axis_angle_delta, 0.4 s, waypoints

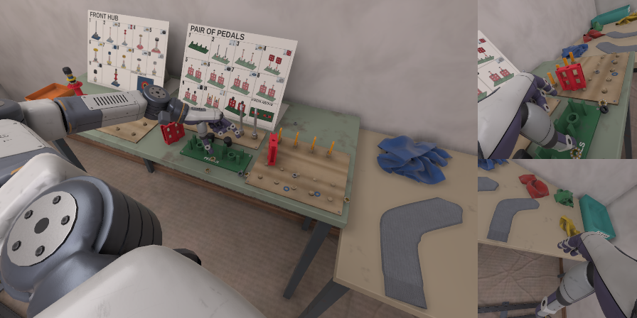R 426 -440 254, 0 0 -100, 100 0 0, 96, tips 15 -12 123, 21 106 124, 4 106 125, -13 107 122, -28 104 102. L 429 478 63, 20 -45 -87, -86 34 -38, 54, tips 15 0 125, 15 -93 125, 6 -44 75, -10 -40 67, -21 -39 60. Base. Head 47 46. Camera 105 59 534, 47 51 -72, 74 -68 0

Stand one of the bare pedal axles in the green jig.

right position: 0.0 0.0 0.0; thumb: 0.0 0.0 0.0
left position: 0.0 0.0 1.5; rotation: -0.93 0.11 -0.34 0.1; thumb: 0.1 -0.1 -0.1; index: 0.0 0.0 0.0; middle: 0.0 0.0 0.0; little: 0.0 0.0 0.0
base: 0.0 0.0 0.0
